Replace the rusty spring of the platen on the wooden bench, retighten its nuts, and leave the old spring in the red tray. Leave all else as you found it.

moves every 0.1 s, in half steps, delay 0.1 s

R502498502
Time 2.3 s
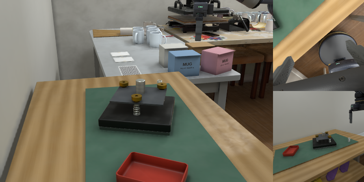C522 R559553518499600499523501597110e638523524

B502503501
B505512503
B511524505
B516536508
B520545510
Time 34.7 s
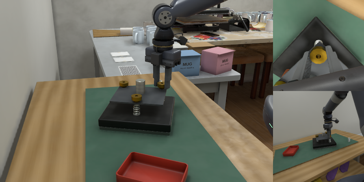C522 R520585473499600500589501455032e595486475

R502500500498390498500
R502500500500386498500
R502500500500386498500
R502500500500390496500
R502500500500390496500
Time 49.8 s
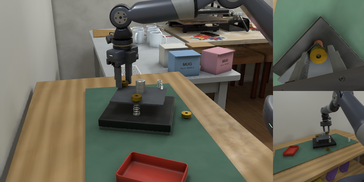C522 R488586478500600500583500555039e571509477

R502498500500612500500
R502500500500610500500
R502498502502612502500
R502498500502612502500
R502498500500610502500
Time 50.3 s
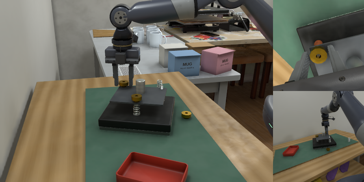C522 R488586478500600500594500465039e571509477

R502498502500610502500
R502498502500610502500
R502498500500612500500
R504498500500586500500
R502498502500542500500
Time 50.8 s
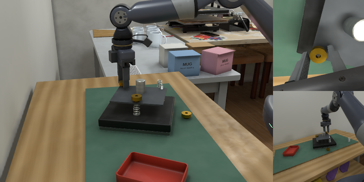C522 R488586478500600500525500403039e571509477

R502498502
hold
hold
R502498500500498500461
hold
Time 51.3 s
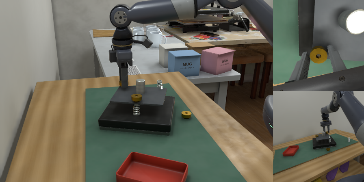C522 R488586478500600500520500402038e571510477

hold
hold
hold
hold
R504498500500476500500
R504498500500432500500
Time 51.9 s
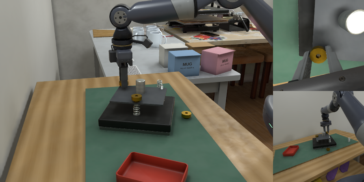C522 R488586478500600500527500404031e571510477

R504498500500400500500
R504498500500388500500
R502498500500390500500
R502498502498388500500
R502498502498386498500
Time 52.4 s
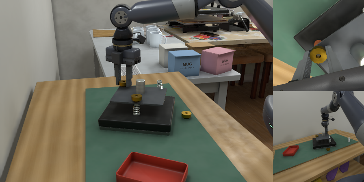C522 R488586478499600500595501470031e571509477

R502498502498388498500
R502498502498388498500
R502498502500388498500
R502498502500388496500
R502500502500388496500
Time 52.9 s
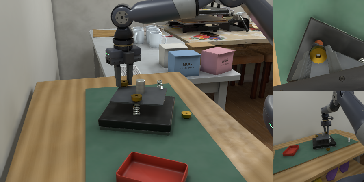C522 R488586478499600500574501567031e571509477

R502500502500388496500
R502500502500388496500
R502500500500390498500
R502500500500390498500
R502500500502388498500
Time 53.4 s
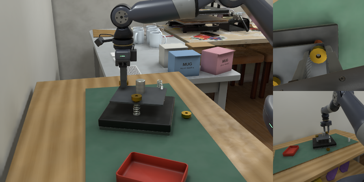C522 R488586478499600499478500598031e571509477

R502500500502390498500
R502500500500388498500
R502500500500388498500
R502500500500386498500
R502500500500388498500
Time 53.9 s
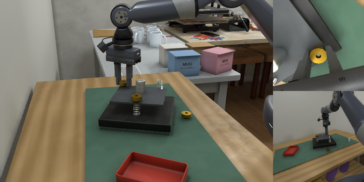C522 R488586478499600500405499530031e571509477

R502500500500388498500
R502500500500388498500
R502500500500390498500
R502500500500390498500
R502500500500388498500
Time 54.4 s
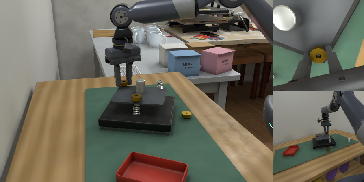C522 R488585478499600499426499433031e571509477

R502500500502388498500
R504500500502414498500
R504500500502458498500
hold
hold
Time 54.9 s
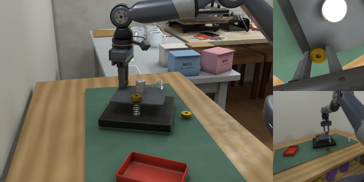C522 R488585478499600500478499402031e571509477

R504500500502502498510
R504500500502500500509
hold
hold
R504500500500502498500
hold
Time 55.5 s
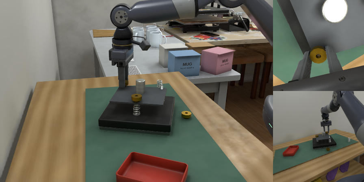C522 R488586478500600499478499402034e571509477

hold
hold
R502498502502508502500
R502498502502546502500
R502498500500588500500
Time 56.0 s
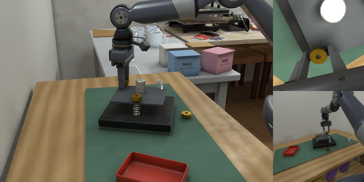C522 R488586478500600500464500407040e571509477

R502498500500608500500
R502498502500610502500
R502498502500612502500
R502498502500612500500
R502500500500614500500
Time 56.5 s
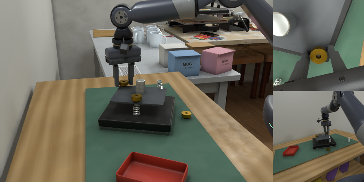C522 R488586478500600500402500483040e571509477

R502498500502612500500
R502498500502612500500
R502498500500610502500
R502498502500610502500
R504498502500614502500
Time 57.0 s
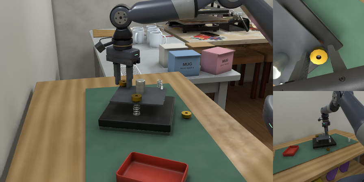C522 R488586478500600500435500576040e571509477

R502500500500614500500
R502498500500610500500
R502498500500608500500
R504498502502612502500
R502498502502614502500
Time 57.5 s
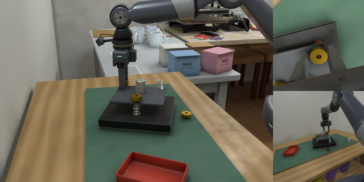C522 R488586478500600500534500594040e571509477

R502498500500612502500
R502498500500612500500
R504498502500612500500
R502498502500612502500
R502498500500610502500
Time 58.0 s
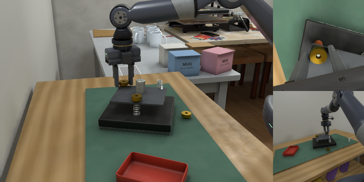C522 R488586478500600500598500518040e571509477

R502498500500614502500
R502498500502612500500
R502498500502612500500
R502500500500610502500
R504498502500612502500
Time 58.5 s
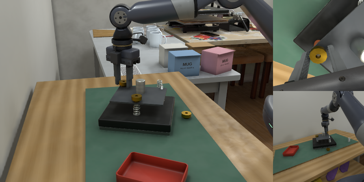C522 R488586478500600500557500418040e571509477

R504498502500606502500
R502498500500568500500
hold
hold
hold
